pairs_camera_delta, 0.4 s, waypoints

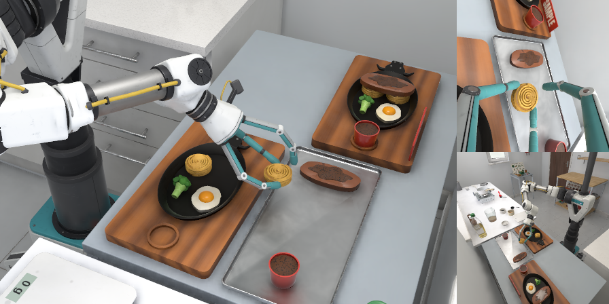R 108 32 1200, 72 54 43, 29 32 -90, 54, tips 0 -36 200, 24 14 198, -31 19 200. Base. Camera 1763, 0 -75 -67

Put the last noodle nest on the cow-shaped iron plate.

position x=-98 y=-21 z=+36 rotation rx=+0.1 ry=-0.1 rz=+0.7 grip=-15 thumb thumb_x=+0 thumb_y=+6 thumb_z=-1 index index_x=+0 index_y=+0 index_z=+0 middle middle_x=+7 middle_y=-8 middle_z=-2 | base forward=+0 left=+0 turn_left=+0.0
